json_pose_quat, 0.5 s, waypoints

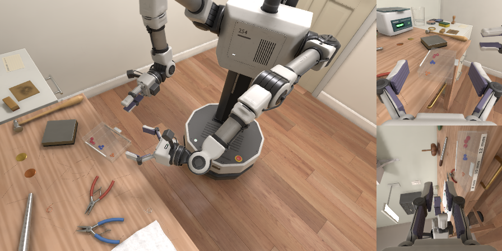R 592 -320 114, 97 -15 -18, -17 3 -98, 22. L 700 -221 102, 7 -100 -7, -100 -7 0, 96. Camera 1018 47 694, -60 -19 -78, -41 91 10
{"right": {"position": [0.592, -0.320, 0.114], "rotation": [0.420, -0.499, 0.582, -0.486], "gripper": 0.022}, "left": {"position": [0.700, -0.221, 0.102], "rotation": [0.465, 0.534, -0.499, 0.500], "gripper": 0.096}}

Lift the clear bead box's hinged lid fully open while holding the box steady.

{"right": {"position": [0.591, -0.320, 0.058]}, "left": {"position": [0.700, -0.221, 0.046], "rotation": [0.466, 0.533, -0.499, 0.500]}}
